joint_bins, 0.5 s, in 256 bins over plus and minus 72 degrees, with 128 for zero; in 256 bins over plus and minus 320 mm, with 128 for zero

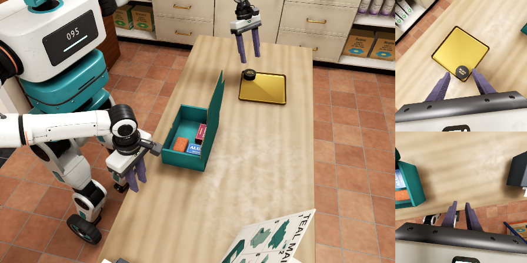R joints 105 39 -113 93 -79 77 53, 496 -207 112, 0 0 -100, -5 -100 0, 26. L joints 103 74 -115 66 -67 62 -40, 530 557 104, 34 -17 -93, -44 -90 0, 68. Torso joints 392. Base. Camera 904 -571 889, -34 59 -73, 87 49 -1

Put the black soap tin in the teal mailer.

128 128 128 128 128 128 128 52 115 122 127 120 137 117 121 136 128 128 128 128
